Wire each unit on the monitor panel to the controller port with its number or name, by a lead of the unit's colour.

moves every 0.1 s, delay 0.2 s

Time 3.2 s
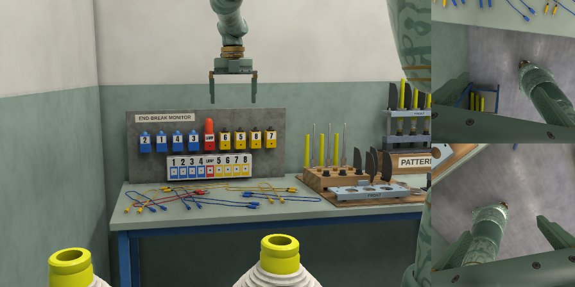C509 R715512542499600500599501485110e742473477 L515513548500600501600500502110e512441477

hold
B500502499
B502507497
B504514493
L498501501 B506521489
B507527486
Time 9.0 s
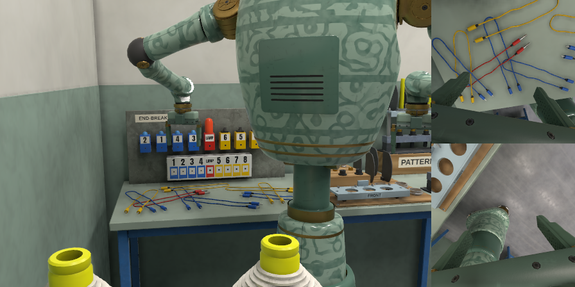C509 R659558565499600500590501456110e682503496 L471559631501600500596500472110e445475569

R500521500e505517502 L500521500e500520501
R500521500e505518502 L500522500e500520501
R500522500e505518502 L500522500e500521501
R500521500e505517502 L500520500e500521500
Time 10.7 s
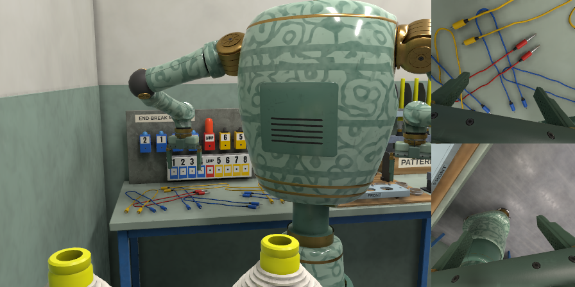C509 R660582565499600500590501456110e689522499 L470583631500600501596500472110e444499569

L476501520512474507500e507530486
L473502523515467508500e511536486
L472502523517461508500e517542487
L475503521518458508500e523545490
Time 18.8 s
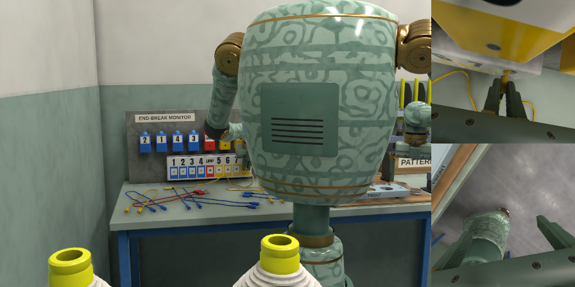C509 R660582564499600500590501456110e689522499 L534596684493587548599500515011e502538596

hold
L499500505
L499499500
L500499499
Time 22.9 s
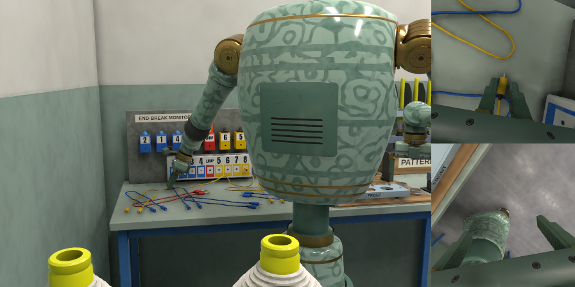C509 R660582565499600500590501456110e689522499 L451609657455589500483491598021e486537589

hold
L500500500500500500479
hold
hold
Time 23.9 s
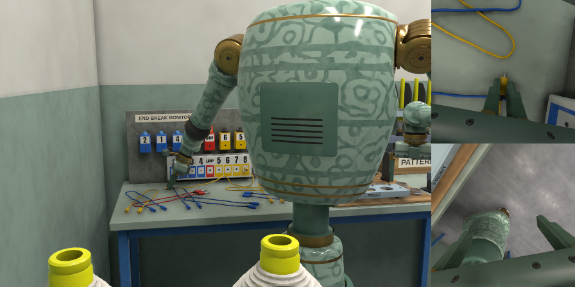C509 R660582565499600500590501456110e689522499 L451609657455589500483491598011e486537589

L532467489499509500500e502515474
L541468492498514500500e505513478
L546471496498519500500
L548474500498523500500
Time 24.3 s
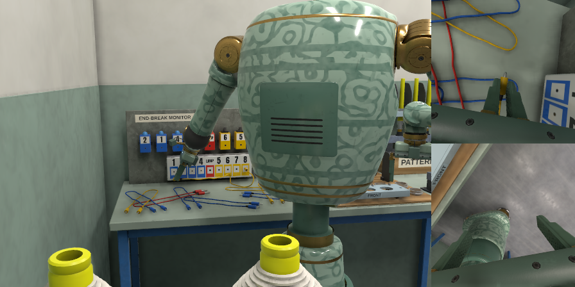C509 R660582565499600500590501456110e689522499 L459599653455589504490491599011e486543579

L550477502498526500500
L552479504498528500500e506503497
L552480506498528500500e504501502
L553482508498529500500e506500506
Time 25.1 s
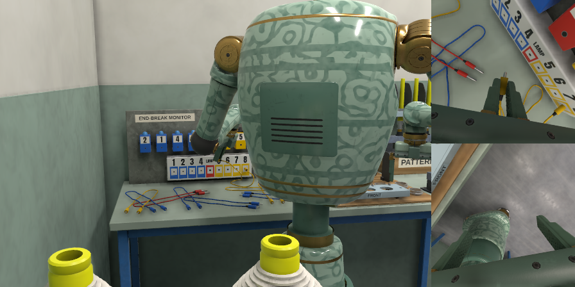C509 R660582565499600500590501456110e689522499 L505578657469590531565496576011e492547575

L553486516499529501500
L553487519499527501500
L552488521499525500500
L548490527500521500500
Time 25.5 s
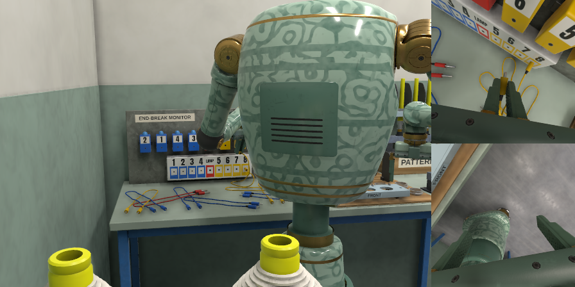C509 R660582565499600500590501456110e689522499 L528572664483590540591499542011e496545583

L541492532500516500500
L526495529500509500500
L511498522
L502499512
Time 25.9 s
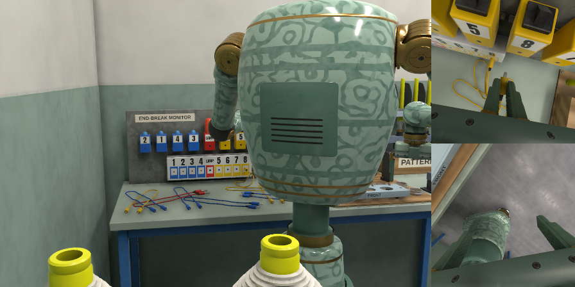C509 R660582565499600500590501456110e689522499 L546569676493591542599500516011e506539596

L500499504
hold
hold
L499499504
L498499507
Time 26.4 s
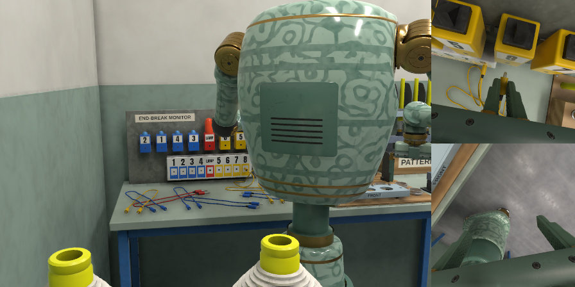C509 R660582565499600500590501456110e689522499 L548568680494590542599500515011e509536600

L498499508
L499499507
L499499506
L499499506
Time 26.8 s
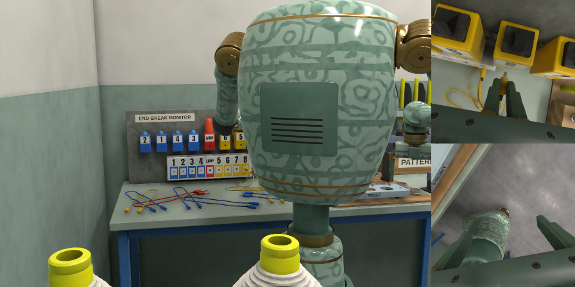C509 R660582565499600500590501456110e689522499 L547568682494590542599500515011e510535601

L499499507
L498499509
L498499511
L498499512
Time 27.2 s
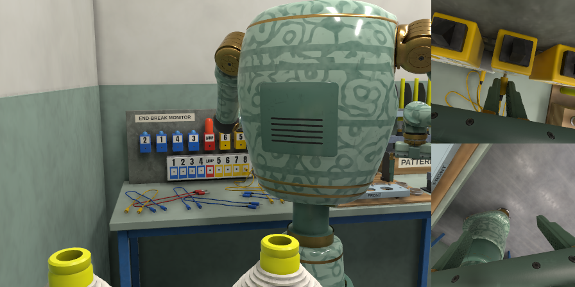C509 R660582565499600500590501456110e689522499 L547568685494591541599500515011e511533603

hold
hold
L499499504
L499499500
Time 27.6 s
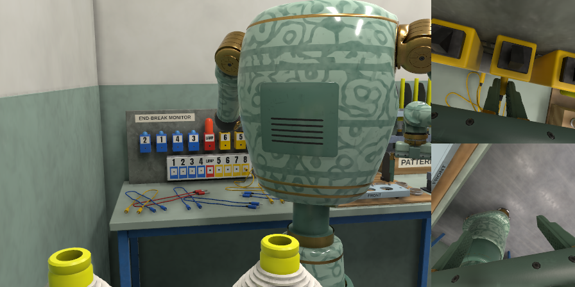C509 R660582564499600500590501456110e689522499 L547568686494591540599500515011e512532604

L500499499
L500499499501501500510
hold
hold
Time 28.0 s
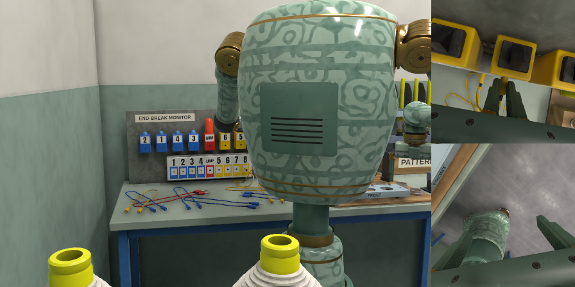C509 R660582565499600500590501456110e689522499 L547568686494591542599500515011e511533604

hold
L498499498
L493495489
L485493478e478509487
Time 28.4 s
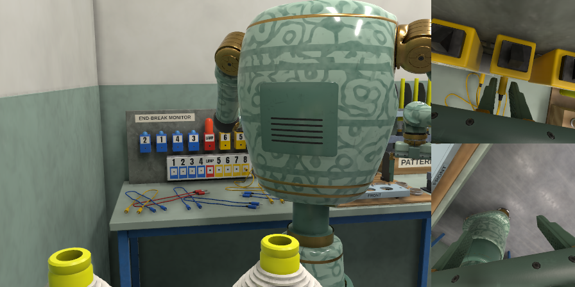C509 R660582565499600500590501456110e689522499 L547568686494591542599500514021e511533603

L473494466501504500500
L462497459501511500500
L455505457501521501500
L454513461501529501500
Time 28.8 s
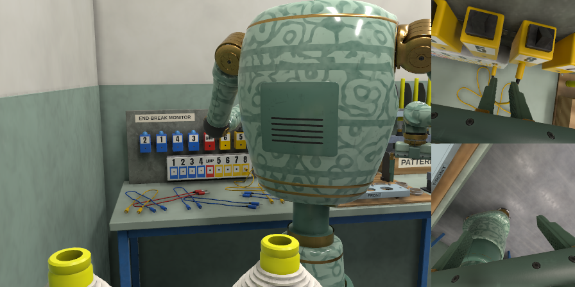C509 R660582565499600500590501456110e689522499 L539566675496590544600500510021e502536598

L454520465502536500500e427480455
L455525470502540499500e437475456
L455530473502542499500e451473461
L455532478503540499503e467477471
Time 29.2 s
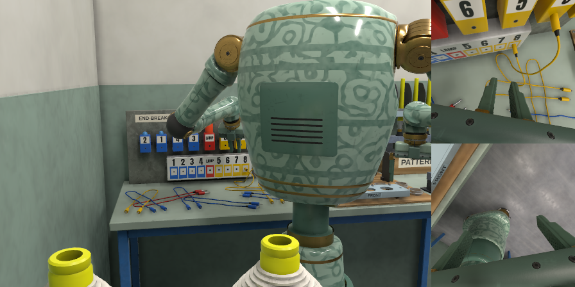C509 R660582565499600500590501456110e689522499 L520573659516589544593501465021e472534579

L454534482503536499500e481486480
L453538484502531499500e493497488
L454540487501523499500e503505494
L457539489501515499500e508511498
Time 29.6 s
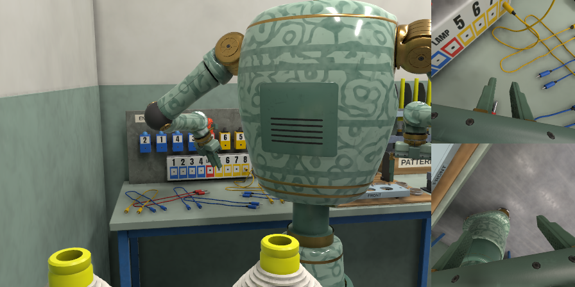C509 R660582565499600500590501456110e689522499 L500587650539587531561502420024e456525566

L467531492501508500500
L478521495
L489510498
L496503499
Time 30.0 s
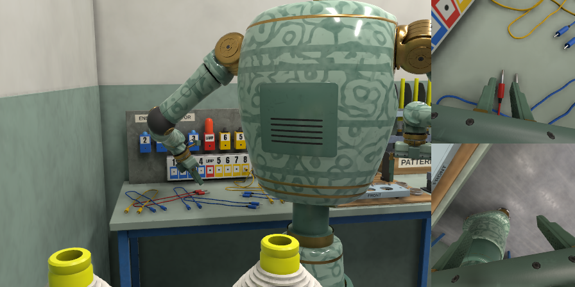C509 R659582565499600500590501456110e689523499 L484602646546586524544502410024e459528564

hold
hold
L502503500498495501500
L502507499497491501500
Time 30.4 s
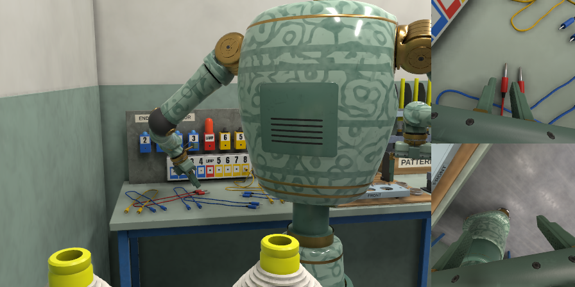C509 R660582565499600500590501456110e689523499 L482604645545586525544502410024e460529564

L502511498498493501500
L502514497499497500500
L502512498
L501507499
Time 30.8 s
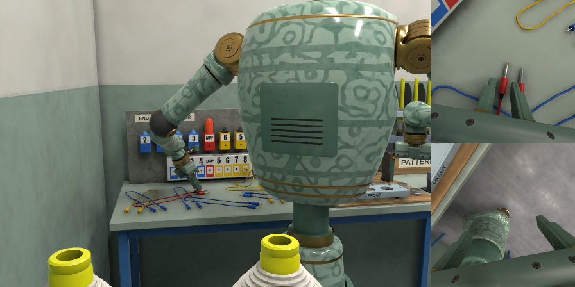C509 R660582565499600500590501456110e689523499 L483607645542587526552500415024e460530564

hold
hold
hold
L500501500500500500475
hold
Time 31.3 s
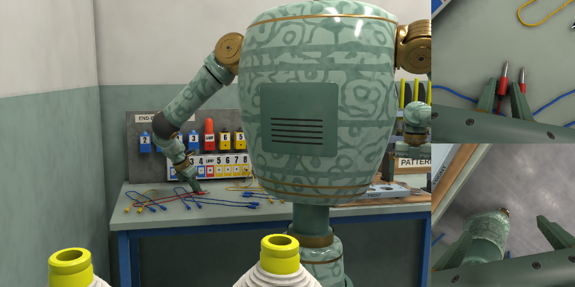C509 R660582565499600500590501456110e689523499 L483610645542587526552500415025e462532564

hold
hold
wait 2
L501490500
L502478501499498500500
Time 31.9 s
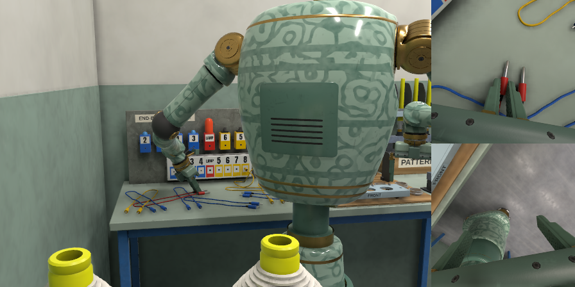C509 R660582565499600500590501456110e689523499 L483610645542587526553500415011e462532564

L506465506500490500500
L512459509500481500500
L514465512501473500500e489488491
L514475514501468500500e500501493
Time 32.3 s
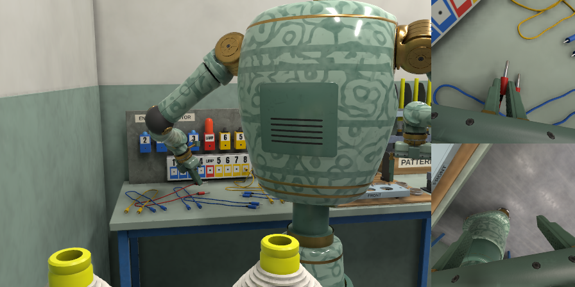C509 R659582565499600500590501456110e689523499 L485599646539587530561500421011e458527562

L514484514500465499500e509512496
L513489515500465499500e516520500
L512494516501465500500e525527504
L512499519501465501500e534531510
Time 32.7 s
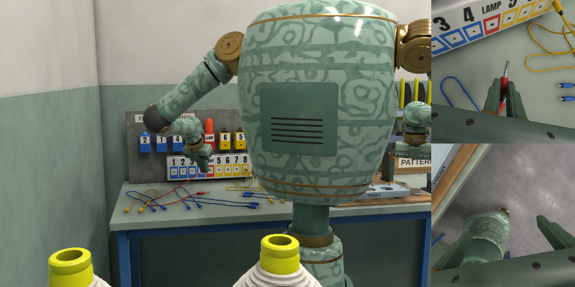C509 R660582565499600500590501456110e689522499 L491589652521587544590500457011e456526560

L511508525500468500500
L511517529500472500500
L507519525500484500500
L503515516
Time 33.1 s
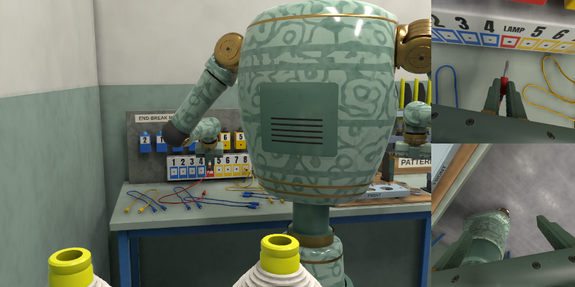C509 R660582565499600500590501456110e689522499 L495591661498587549600500505011e470538564

L499509507500499500500
hold
hold
hold
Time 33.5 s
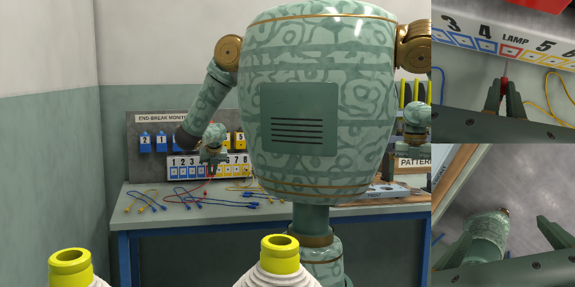C509 R659582565499600500590501456110e689522499 L496596668493587549599500514011e479542572

L500500504501500500500
L499499508
L499499509501500500500
L499500507
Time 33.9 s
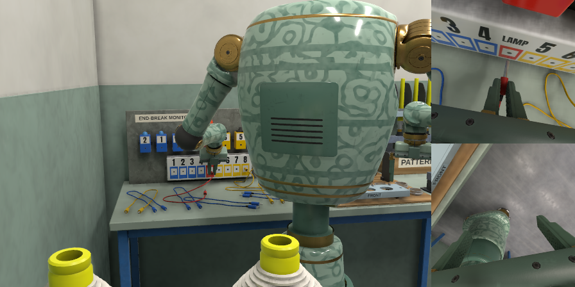C509 R660582565499600500590501456110e689522499 L496596669493587549599500514011e479542572

L499500506
L499499506
L499499508
L499499510
